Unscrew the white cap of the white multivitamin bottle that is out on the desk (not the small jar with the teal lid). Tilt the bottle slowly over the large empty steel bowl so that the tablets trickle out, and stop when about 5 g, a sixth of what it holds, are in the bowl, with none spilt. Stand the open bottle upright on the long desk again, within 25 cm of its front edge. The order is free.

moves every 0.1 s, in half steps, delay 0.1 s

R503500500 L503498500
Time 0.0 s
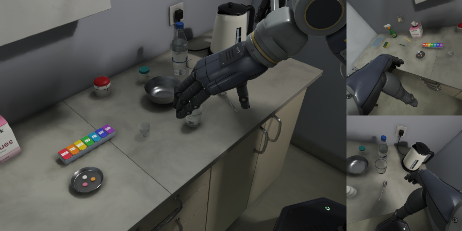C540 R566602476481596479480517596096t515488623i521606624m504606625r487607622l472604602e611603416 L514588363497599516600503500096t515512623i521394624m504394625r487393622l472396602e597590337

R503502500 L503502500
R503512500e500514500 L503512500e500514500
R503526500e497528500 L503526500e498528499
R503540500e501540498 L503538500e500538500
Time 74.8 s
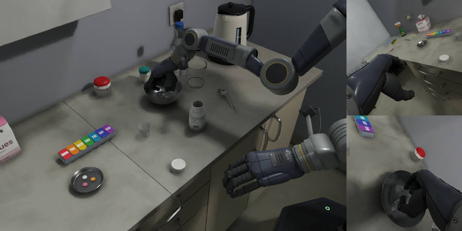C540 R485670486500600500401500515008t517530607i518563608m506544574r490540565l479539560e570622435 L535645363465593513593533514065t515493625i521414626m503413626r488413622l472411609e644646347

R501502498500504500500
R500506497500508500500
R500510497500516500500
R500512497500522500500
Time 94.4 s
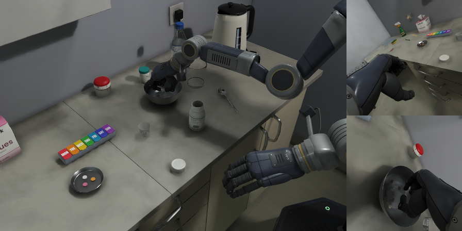C540 R485672489502598519401499515005t517533607i518561608m507543574r490540566l479539560e573624431 L535645363465593513593533514065t515493625i521414626m503413626r488413622l472411609e644646348

R500502494487468499500
R501506496489468501500
R503506497487470502500
R503506497486470501500
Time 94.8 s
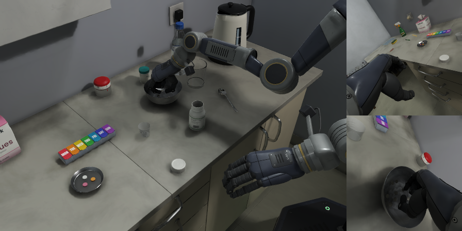C540 R485674487498599510400499491005t517533607i518561608m507543574r490540566l479539560e571624437 L535645363465593513593533514065t515493625i521414626m503413626r488413622l472411609e644646348

R503508497487468499500
R503510497489472501500
R501512498492482501500
R503514497496492502500
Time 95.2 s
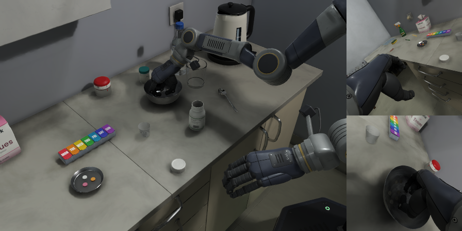C540 R485676487497600500404497471005t517533607i518561608m507543574r490540566l479539560e567621445 L535645363465593513593533514065t515493625i521414626m503413626r488413622l472411609e644646348

R504510498
R503506497500500500500
R504504495
R504502493
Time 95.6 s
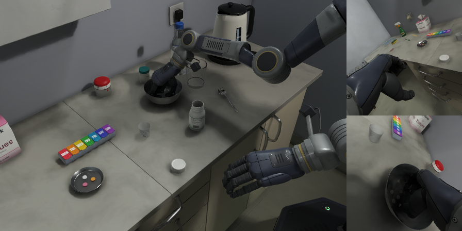C540 R485678486497600499405496469005t517533607i518561608m507543574r490540566l479539560e567621447 L535645363465593513593533514065t515493625i521414626m503413626r488413622l472411609e644646348

R506500490t501500500
R505500488i500501500
R505502491
R504502495i500501500
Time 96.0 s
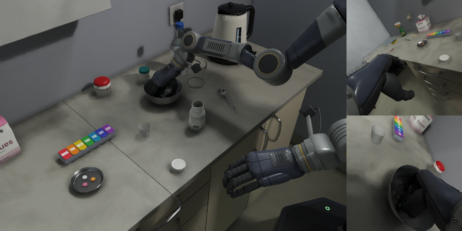C540 R485678485497600499405496469004t517533606i518561608m507543574r490540566l479539560e568622446 L535645363465593513593533514065t515493625i521414626m503413626r488413622l472411609e644646348

R503502497
Rt501499500
hold
hold
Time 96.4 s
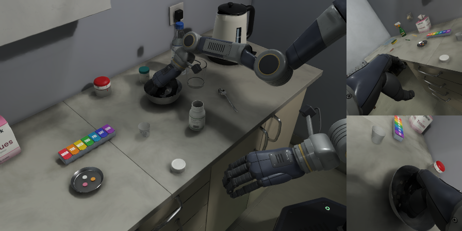C540 R486679484497600499405496469004t518533606i518561607m507543574r490540566l479539560e568622446 L535645363465593513593533514065t515493625i521414626m503413626r488413622l472411609e644646348

Rt500498501
hold
hold
Rt500499502
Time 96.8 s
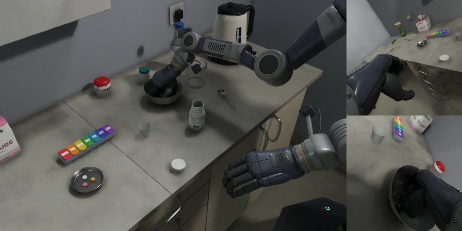C540 R485679484497600499405496469005t518533606i518561607m507543574r490540566l479539560e568622446 L535645363465593513593533514065t515493625i521414626m503413626r488413622l472411609e644646348

hold
hold
Ri499501501
hold
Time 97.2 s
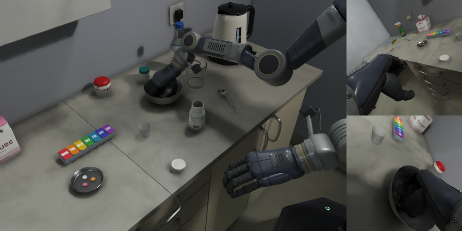C540 R486678484497600499405496469005t518533606i518561608m507543574r490540566l479539560e568622446 L535645363465593513593533514065t515493625i521414626m503413626r488413622l472411609e644646348

hold
hold
Rt500498501
hold
